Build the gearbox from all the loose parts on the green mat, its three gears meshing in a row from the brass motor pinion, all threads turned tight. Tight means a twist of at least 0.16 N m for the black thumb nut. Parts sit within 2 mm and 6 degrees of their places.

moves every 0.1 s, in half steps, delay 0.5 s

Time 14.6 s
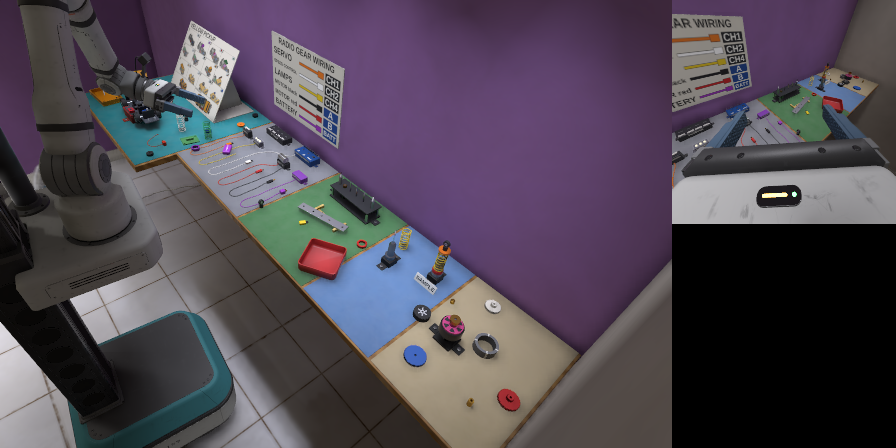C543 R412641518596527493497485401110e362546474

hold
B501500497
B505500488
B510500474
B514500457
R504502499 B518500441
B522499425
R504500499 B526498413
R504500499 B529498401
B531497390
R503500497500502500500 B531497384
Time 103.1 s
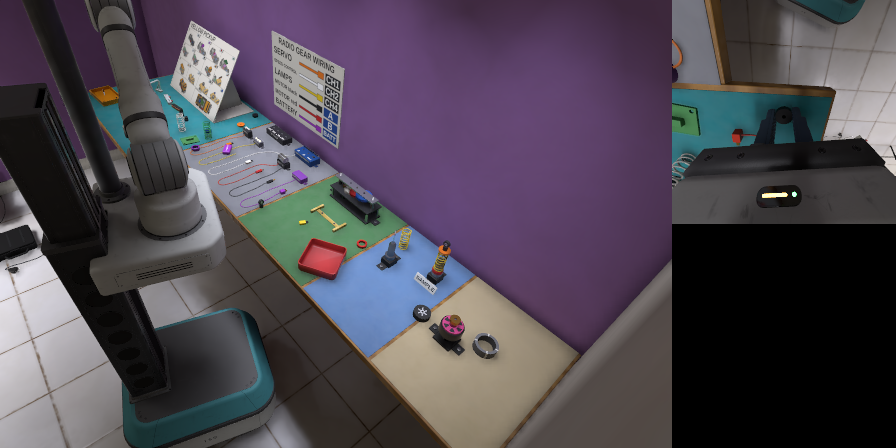C543 R347712560499600500433500426021e372578512

R500434500500492500500
R504420499498490499500
R518406496498486499500
R539402490500482500500
R572420482500482500500
R598446478501486498500
R612472474499490497500
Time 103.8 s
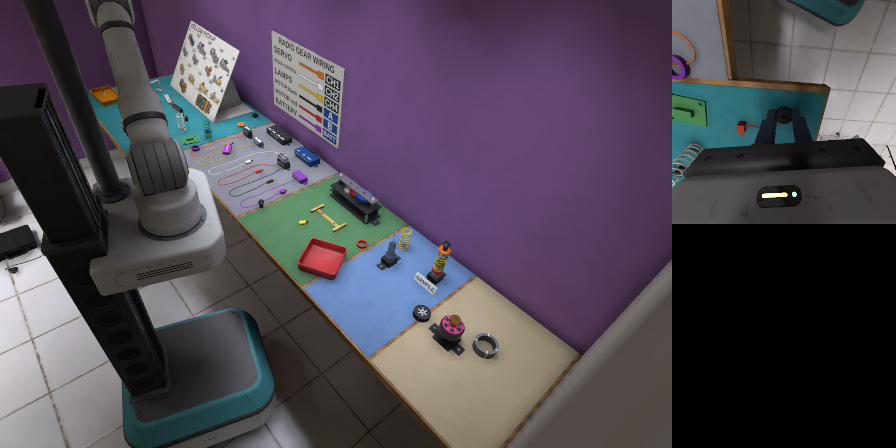C543 R347703560499600500435500424021e375570507

R617484472498494499500
R619494472498496499500
R619498472
R619500472
R618500470
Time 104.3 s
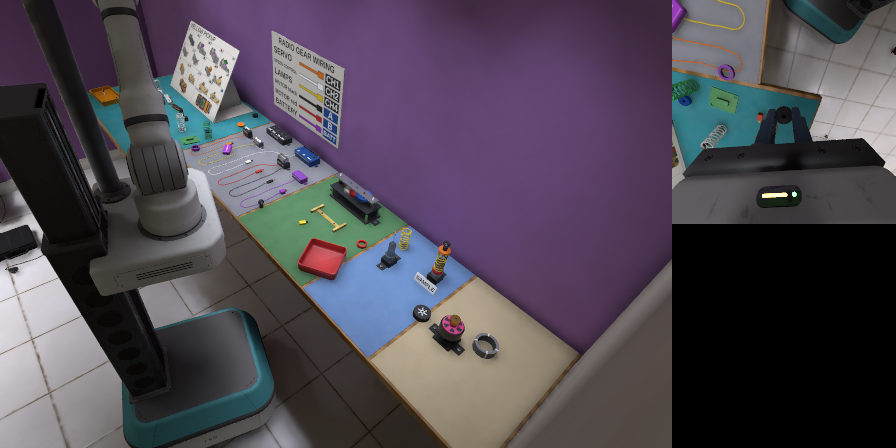C543 R362684556499600500446500416021e388557496

R620500471
R619500472501502498500
R619500472501504498500
R619500472501506498500
R619498472
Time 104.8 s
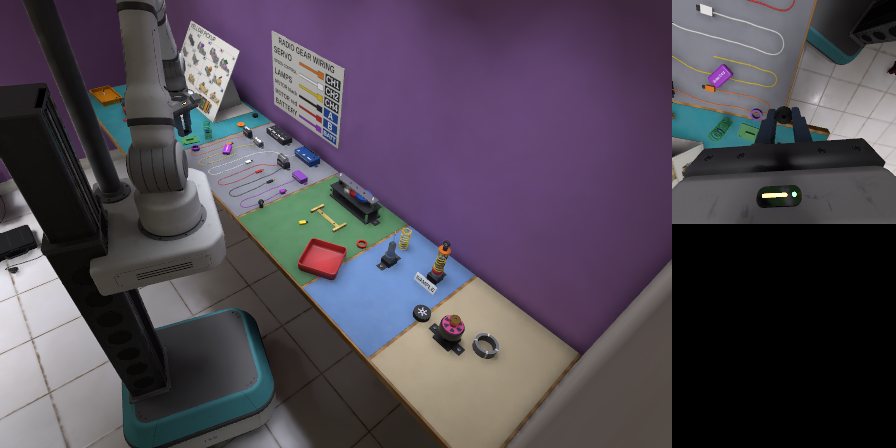C543 R392683549499600499448499415021e403551492

R619498472498506499500
R619500472498506499500
R619500472499506497500
R619500472501504498500
R619500472501504498500
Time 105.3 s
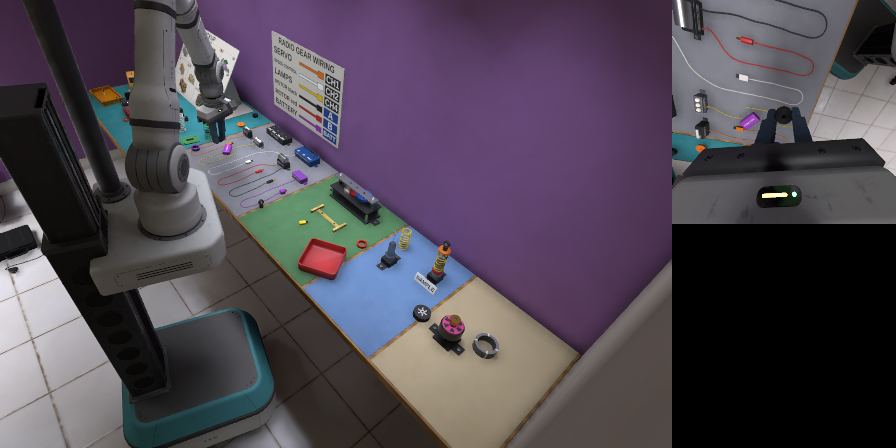C543 R422683542499600500446500416021e417549487

R619500472501504498500
R621500473499504497500
R621498473
R621500473
R619500472
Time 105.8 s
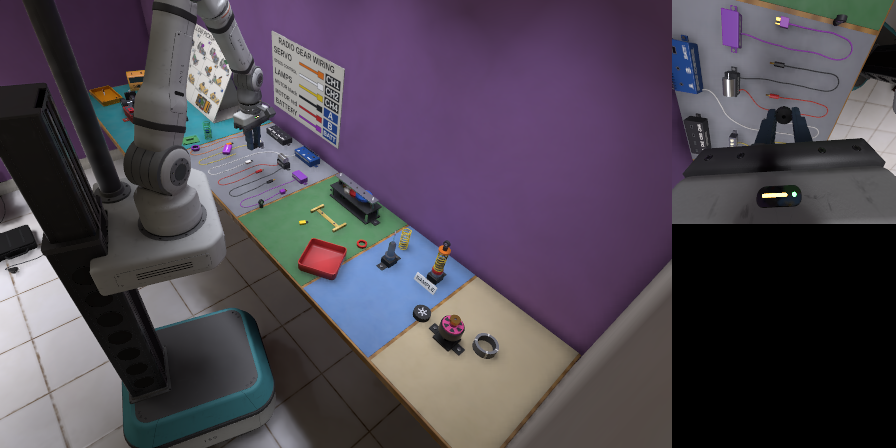C543 R451683535499600500442500418021e431549484

R619500472500498500500
R618500474500496500500
R614502475
R599504476499496497500
R580506481499494497500
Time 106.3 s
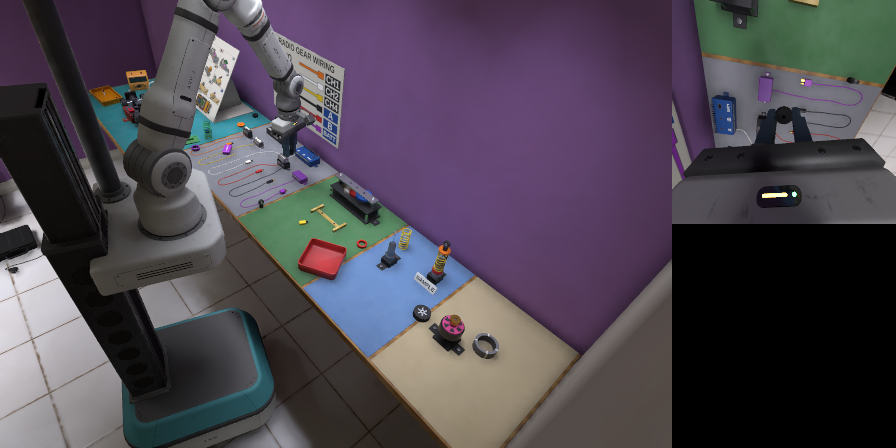C543 R481683528500600500441500420021e445553482

R557510487501494498500
R537514491500496500500
R518508496
R505504497500498500500
hold
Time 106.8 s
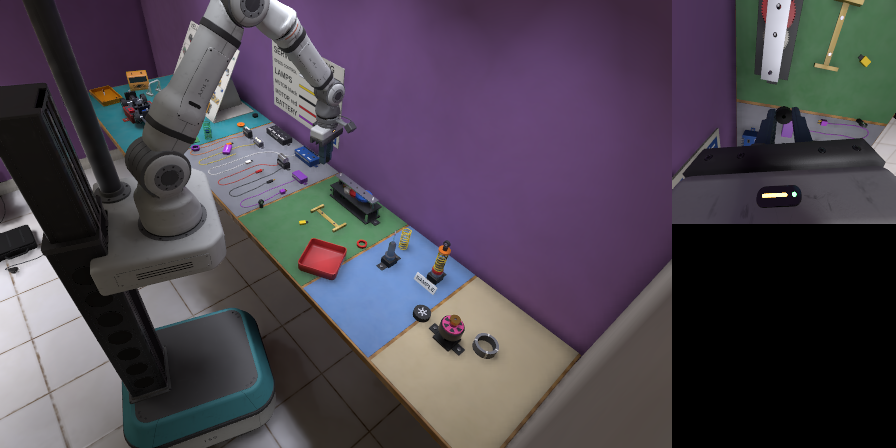C543 R509683521500600500443500418021e459559480

hold
hold
R500500500
R505502497
R508506496
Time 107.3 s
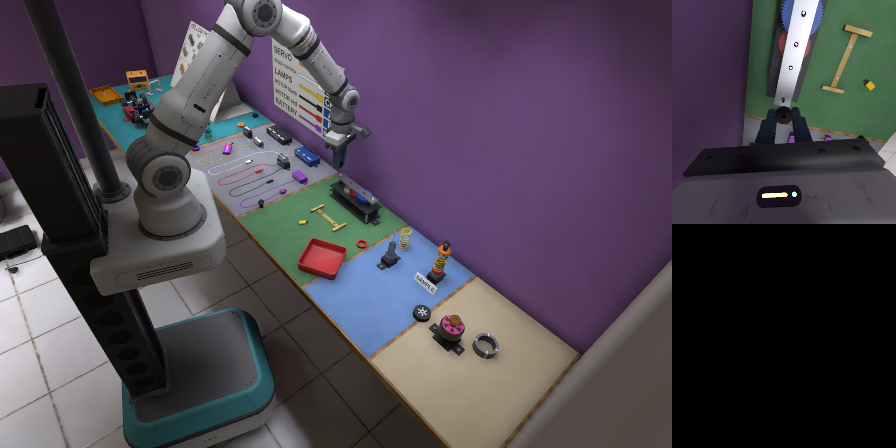C543 R515685520500600500446500416021e462562480

R508508494
R508508496
R506508496501500498500
R505510497
R501512498
R500512500
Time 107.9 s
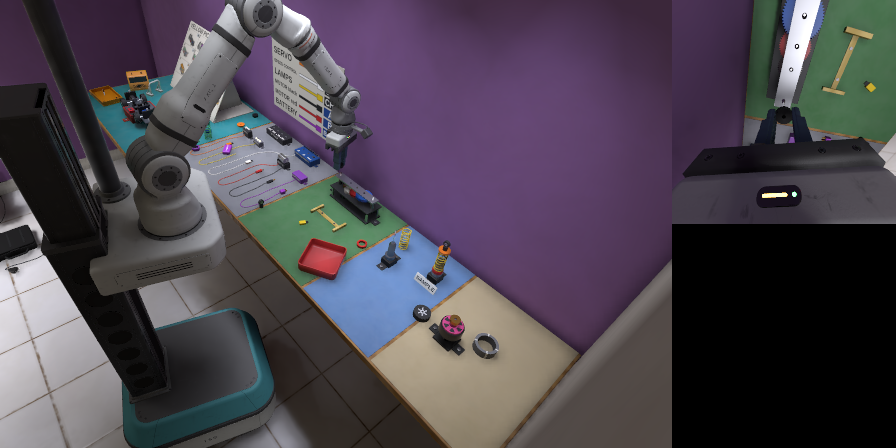C543 R516686519500600500446500416021e463562480

R500512500
R500510500
R500510500
R500514500
R500516500
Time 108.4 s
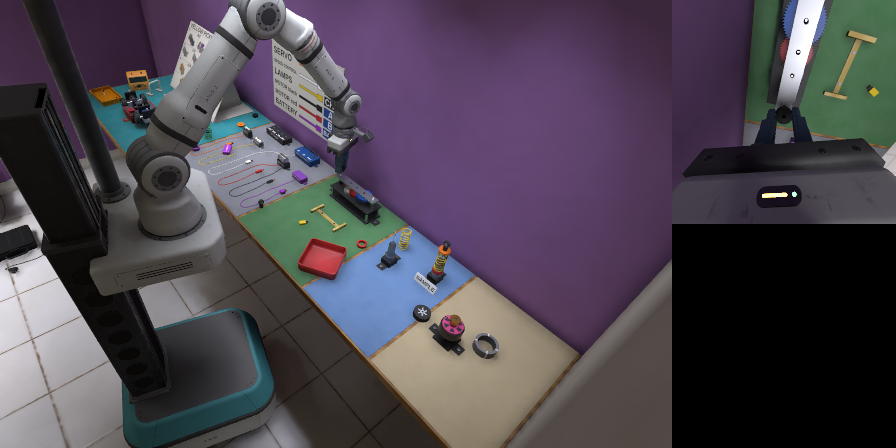C543 R518689518500600500446500416021e465564480

R500508500
hold
hold
R500500500
hold
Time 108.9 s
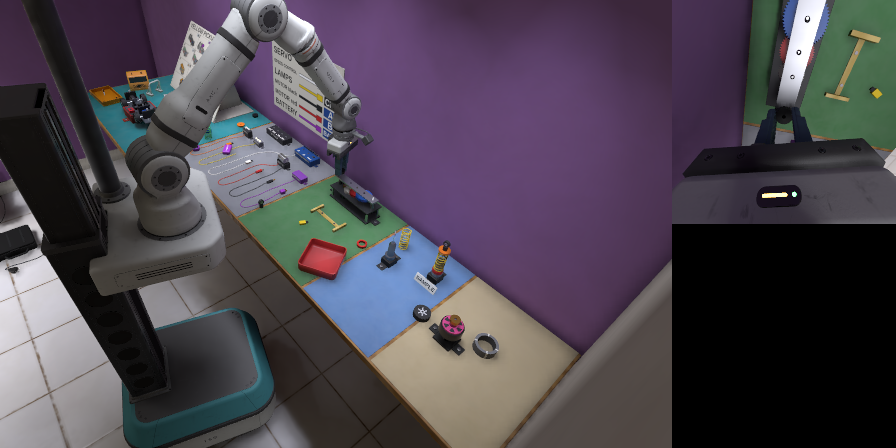C543 R518692518501600500446500416021e466565481

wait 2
R499500502500546500507
R499502502500594500500
R499502502503620499500
R499502502503620499500
R499502502500622500500
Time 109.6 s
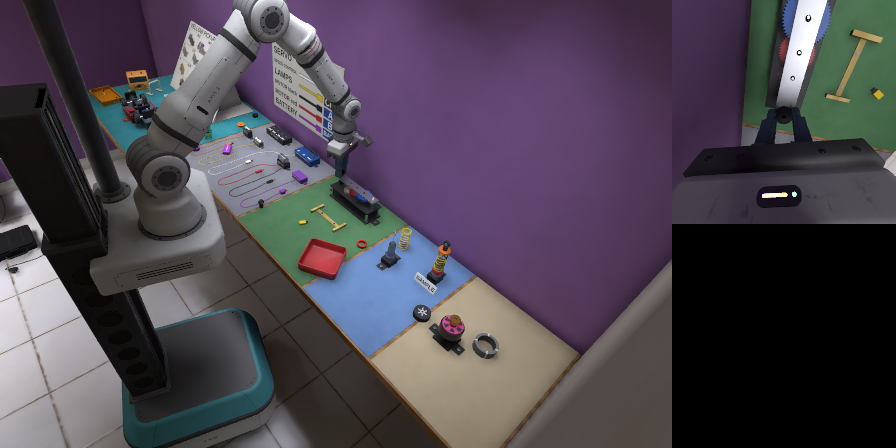C543 R518692518500600500445500417021e466565481

R500502500500622500500
R500502500502622501500
R500502500503622499500
R498500499501622498500
R498500499500622500500
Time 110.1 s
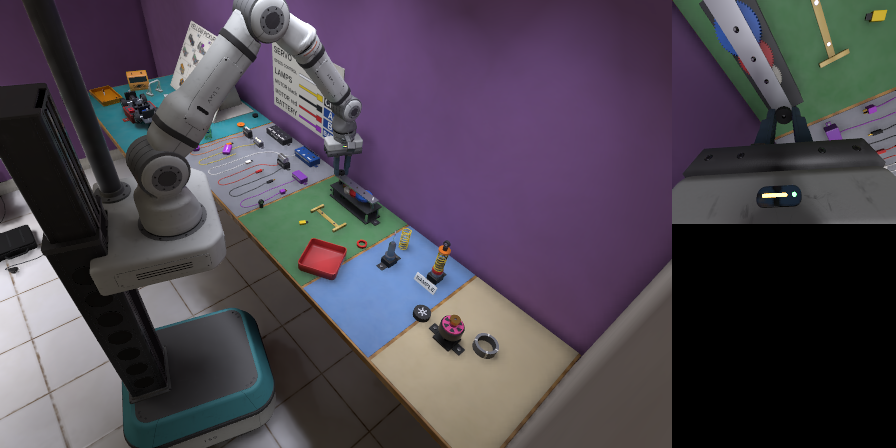C543 R518692518500600500400500492022e466565481

R498500499502622501500
R498500499502622501500
R498500499502622501500
R498500499502622501500
R497500501500620500500
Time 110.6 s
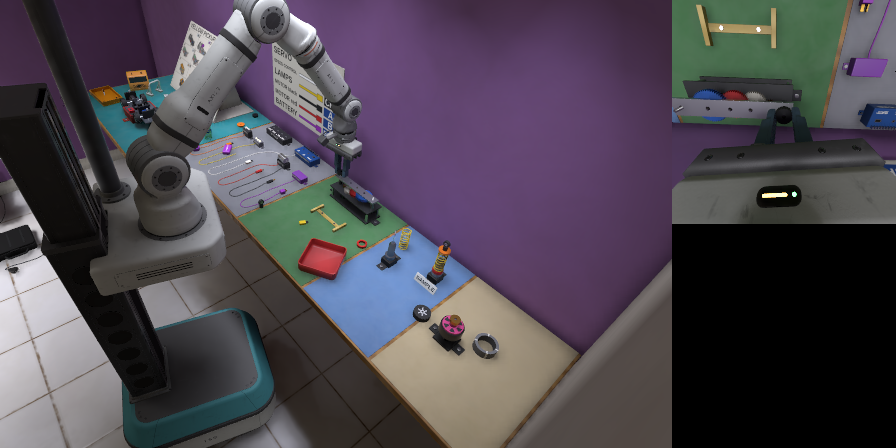C543 R518692518501600500444501583022e466565481

R497500501501620498500
R497500501503622499500
R497500501503608499510
R497500501502530501500
R499500502500442500500
